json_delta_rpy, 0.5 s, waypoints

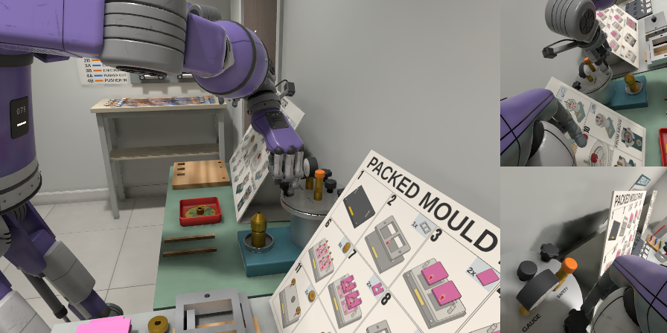R 540 -37 161, 0 0 -100, 42 -91 0, 21, tips 15 22 124, 15 72 125, 7 43 74, -10 40 66. L 418 245 266, 0 0 -100, -70 71 0, 22, tips 15 -21 124, 15 -72 125, 6 -44 74, -10 -40 66. Base. Camera 474 -616 423, 0 93 -37, 100 0 0

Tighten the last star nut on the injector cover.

{"right": {"position": {"x": 6.6, "y": -0.4, "z": -0.2}, "rotation": {"roll": -0.1, "pitch": 0.2, "yaw": 22.2}, "thumb": {"thumb_x": 0.0, "thumb_y": -0.6, "thumb_z": 0.0}, "index": {"index_x": 0.0, "index_y": -1.1, "index_z": 0.0}, "middle": {"middle_x": -0.9, "middle_y": 0.1, "middle_z": 0.0}, "ring": {"ring_x": 0.0, "ring_y": 0.0, "ring_z": 0.1}}, "left": {"position": {"x": -0.2, "y": 0.3, "z": -0.8}, "rotation": {"roll": 0.0, "pitch": 0.1, "yaw": 0.0}, "thumb": {"thumb_x": -0.1, "thumb_y": -0.1, "thumb_z": 0.0}, "index": {"index_x": -0.1, "index_y": 0.2, "index_z": 0.0}, "middle": {"middle_x": -0.1, "middle_y": -0.1, "middle_z": 0.3}, "ring": {"ring_x": 0.0, "ring_y": -0.6, "ring_z": -0.3}}, "base": {"forward": 0.1, "left": -0.1, "turn_left": 0.0}}
